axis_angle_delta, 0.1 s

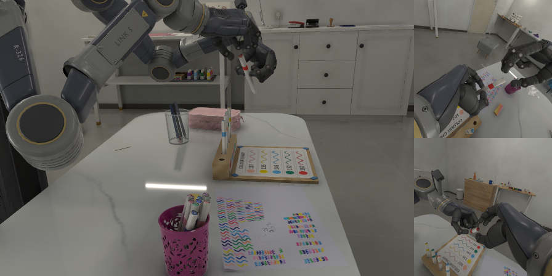R 493 48 329, 22 60 -77, 88 22 42, 26, tips 15 26 124, 24 67 125, 6 68 125, -10 40 66, -21 39 59. L 510 90 264, -40 -74 -54, -90 43 8, 1, tips 16 -35 106, 18 -55 109, 7 -45 64, -10 -43 57, -22 -42 52. Base. Camera 550 -766 404, -16 93 -33, 99 15 -3

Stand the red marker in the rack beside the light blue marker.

right position: 0.0 0.9 -1.1; rotation: -0.22 -0.77 -0.60 1.9; gripper: 2.6; thumb: 0.0 -0.1 0.0; index: 0.0 0.0 0.0; middle: 0.0 0.0 0.0; ring: 0.0 0.0 0.0; little: 0.0 0.0 0.0
left position: 0.0 0.0 0.0; gripper: 0.0; thumb: 0.1 -0.5 -0.2; index: 0.1 0.6 -0.4; middle: 0.0 0.0 0.0; ring: 0.0 0.0 -0.1; little: 0.0 0.0 0.0
